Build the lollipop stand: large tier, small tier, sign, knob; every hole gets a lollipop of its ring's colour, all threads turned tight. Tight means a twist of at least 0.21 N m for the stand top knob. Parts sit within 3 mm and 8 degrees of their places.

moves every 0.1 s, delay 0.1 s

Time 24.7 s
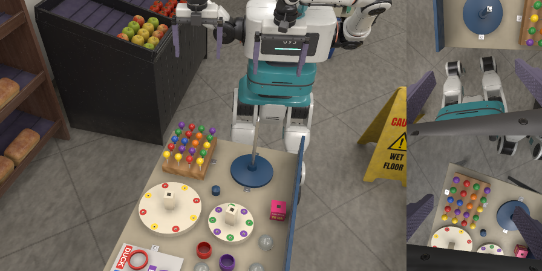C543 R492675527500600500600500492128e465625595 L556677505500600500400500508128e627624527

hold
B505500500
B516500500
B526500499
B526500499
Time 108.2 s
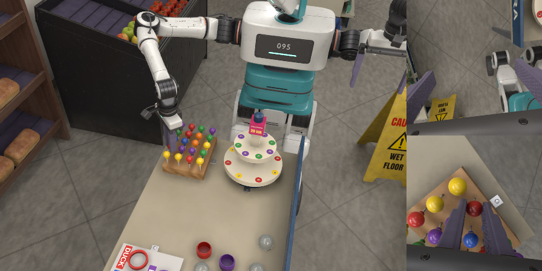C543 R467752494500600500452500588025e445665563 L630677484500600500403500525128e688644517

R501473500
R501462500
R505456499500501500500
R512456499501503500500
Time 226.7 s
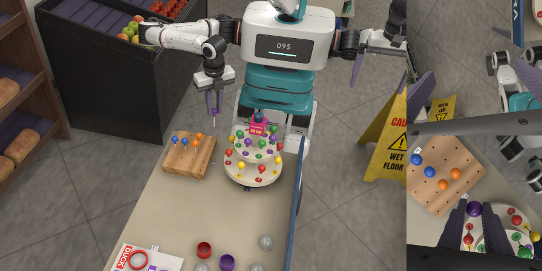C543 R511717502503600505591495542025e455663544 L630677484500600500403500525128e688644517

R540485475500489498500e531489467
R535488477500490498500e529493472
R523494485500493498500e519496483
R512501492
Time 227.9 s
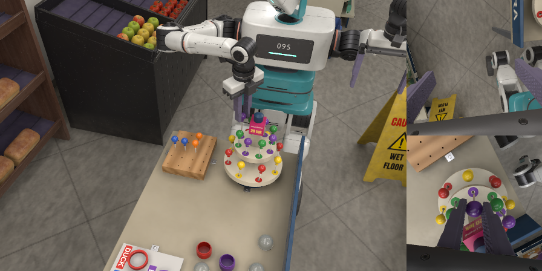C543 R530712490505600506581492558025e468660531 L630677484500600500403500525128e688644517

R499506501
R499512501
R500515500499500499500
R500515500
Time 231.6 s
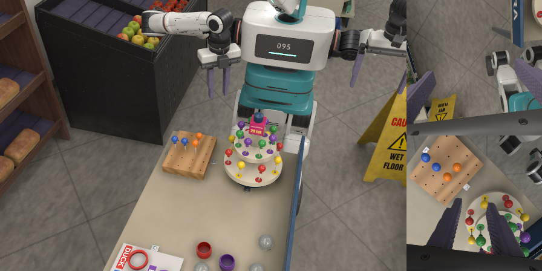C543 R509699505500600500594500533040e454656550 L630677484500600500403500525128e688644517

hold
hold
hold
hold
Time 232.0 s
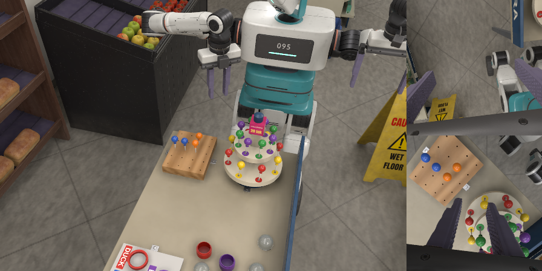C543 R509699505500600500594500533040e454656549 L630677484500600500403500525128e688644517

hold
hold
hold
hold
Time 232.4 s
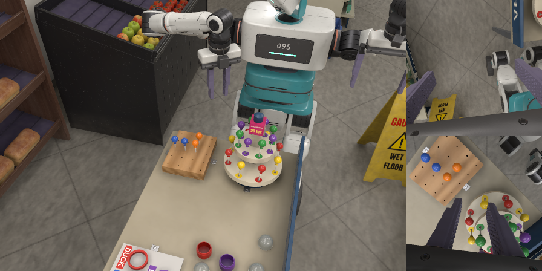C543 R509699505500600500594500533040e454656549 L630677484500600500403500525128e688644517

done
